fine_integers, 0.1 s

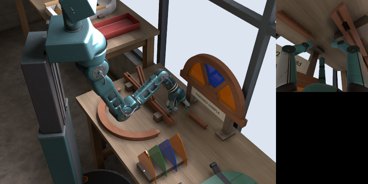R 500 197 93, 24 26 -94, -72 69 1, 61, tips 0 -39 152, 34 20 153, -34 19 152. Base. Camera 165 -1033 1329, 7 74 -67, 100 -10 -1
49978,19731,9280,-11000,25872,2073,6121,0,-3894,15216,3383,1953,15292,-3352,1935,15221,0,0,0

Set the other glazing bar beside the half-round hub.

53682,17639,8421,-12830,26487,1292,6159,0,-3893,15221,3381,1975,15285,-3398,1960,15216,-2,0,-3
